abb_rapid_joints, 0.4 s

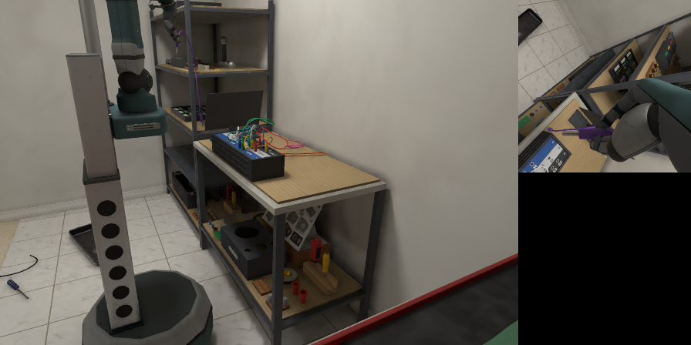R joints -57 -11 104 57 -42, 296 340 1358, 35 -21 -91, 0 98 -22, 1, tips 13 36 124, 16 58 125, 7 46 63. Torso joints 734. Base. Camera -73 -1338 1339, 40 85 -35, 91 -42 0
MoveAbsJ [-56.8,-11.3,103.9,57.2,-42.2], vmax, fine, tool0;
g_MoveTo 1.0;
Set_thumb [12.7,35.6,124.0];
Set_index [15.7,57.7,125.5];
Set_middle [6.7,45.6,62.6];
Set_torso [734.4];
Set_base [0.0,0.0,0.0];

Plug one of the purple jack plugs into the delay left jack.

g_MoveTo 0.0;
Set_thumb [17.7,57.6,115.0];
Set_index [20.7,34.7,115.5];
Set_middle [6.7,45.5,62.4];
Set_base [0.1,0.0,0.0];
